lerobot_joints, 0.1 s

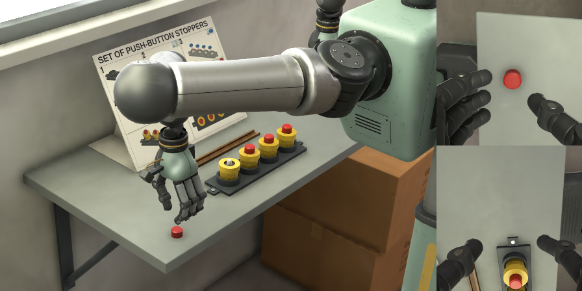R joints 122 52 -121 130 -74 11 -16, 416 -251 154, 1 0 -100, -100 -1 -1, 55, tips 0 -37 145, 23 103 129, 0 36 147, -23 100 131. L joints 113 72 -127 131 -76 -1 -33, 351 345 70, -6 0 -100, 100 1 -6, 37, tips 0 28 145, 23 -26 146, 0 -27 147, -23 -26 147. Torso joints 691. Base. Camera -557 1239 942, 58 -65 -49, -73 -68 3
{"right_j1.pos": 121.8, "right_j2.pos": 52.1, "right_j3.pos": -121.2, "right_j4.pos": 129.7, "right_j5.pos": -73.7, "right_j6.pos": 10.7, "right_j7.pos": -16.4, "right_grip.pos": 44, "right_thumb_x.pos": 0.0, "right_thumb_y.pos": -36.6, "right_thumb_z.pos": 144.9, "right_index_x.pos": 23.0, "right_index_y.pos": 102.6, "right_index_z.pos": 128.9, "right_middle_x.pos": 0.0, "right_middle_y.pos": 36.2, "right_middle_z.pos": 146.7, "right_ring_x.pos": -23.0, "right_ring_y.pos": 100.4, "right_ring_z.pos": 131.1, "left_j1.pos": 113.1, "left_j2.pos": 71.6, "left_j3.pos": -126.9, "left_j4.pos": 131.4, "left_j5.pos": -76.0, "left_j6.pos": -1.4, "left_j7.pos": -32.6, "left_grip.pos": 29, "left_thumb_x.pos": 0.0, "left_thumb_y.pos": 28.1, "left_thumb_z.pos": 144.6, "left_index_x.pos": 23.0, "left_index_y.pos": -25.8, "left_index_z.pos": 146.0, "left_middle_x.pos": 0.0, "left_middle_y.pos": -26.5, "left_middle_z.pos": 147.0, "left_ring_x.pos": -23.0, "left_ring_y.pos": -26.2, "left_ring_z.pos": 146.6, "t1.pos": 690.6, "forward.pos": 0.0, "left.pos": 0.0, "turn_left.pos": 0.0}

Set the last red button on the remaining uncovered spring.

{"right_j1.pos": 121.7, "right_j2.pos": 52.0, "right_j3.pos": -121.2, "right_j4.pos": 129.6, "right_j5.pos": -73.7, "right_j6.pos": 10.7, "right_j7.pos": -16.4, "right_grip.pos": 44, "right_thumb_x.pos": 0.0, "right_thumb_y.pos": -37.7, "right_thumb_z.pos": 145.0, "right_index_x.pos": 23.0, "right_index_y.pos": 102.3, "right_index_z.pos": 128.7, "right_middle_x.pos": 0.0, "right_middle_y.pos": 35.8, "right_middle_z.pos": 146.7, "right_ring_x.pos": -23.0, "right_ring_y.pos": 103.7, "right_ring_z.pos": 128.0, "left_j1.pos": 110.6, "left_j2.pos": 71.2, "left_j3.pos": -127.5, "left_j4.pos": 130.4, "left_j5.pos": -73.7, "left_j6.pos": -3.8, "left_j7.pos": -33.5, "left_grip.pos": 30, "left_thumb_x.pos": 0.0, "left_thumb_y.pos": 28.3, "left_thumb_z.pos": 144.6, "left_index_x.pos": 23.0, "left_index_y.pos": -25.7, "left_index_z.pos": 145.9, "left_middle_x.pos": 0.0, "left_middle_y.pos": -27.0, "left_middle_z.pos": 146.2, "left_ring_x.pos": -23.0, "left_ring_y.pos": -25.8, "left_ring_z.pos": 146.8, "t1.pos": 690.5, "forward.pos": 0.0, "left.pos": 0.1, "turn_left.pos": 0.0}
